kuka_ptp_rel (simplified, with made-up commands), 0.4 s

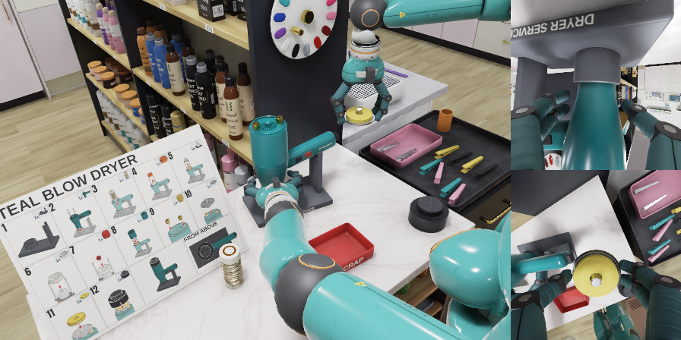R joints 81 99 -71 101 -77 84 -16, 412 -462 212, 2 0 -100, -80 -60 -1, 65, tips 0 -42 146, 12 40 146, -12 40 146. L joints 90 -4 -101 42 -41 -9 51, 571 -312 85, 50 -80 -34, 85 53 1, 74, tips 0 46 145, 12 -45 146, -12 -46 147. Torso joints 479. Base. Camera 197 410 735, 40 -69 -60, -89 -45 -8

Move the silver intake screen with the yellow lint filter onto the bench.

R: PTP_REL {A1 -5.25, A2 0.86, A3 -10.11, A4 1.10, A5 -2.81, A6 -14.50, A7 33.28}
R: GRIP(50.2)
L: PTP_REL {A1 -0.59, A2 -0.22, A3 0.57, A4 -0.49, A5 -0.75, A6 0.36, A7 0.01}
L: GRIP(74.5)
SET_torso({t1 0.9})
